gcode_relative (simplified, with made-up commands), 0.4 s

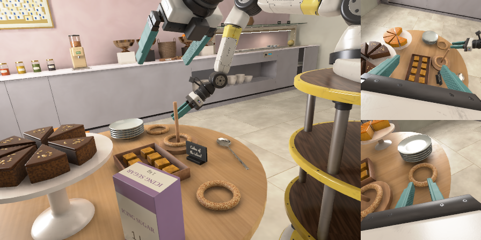R 754 -193 709, 74 35 -58, 43 -90 0, 36. L 616 250 998, 63 -45 -63, -65 -75 -12, 110. Camera 442 743 1021, 28 -91 -32, -96 -27 -7

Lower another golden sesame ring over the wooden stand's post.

T1 G91 G1 X14.6 Y-48.9 Z-5.6 A0.1 B-0.5 C-3.7 S35.5
T2 G91 G1 X0.0 Y-0.1 Z0.0
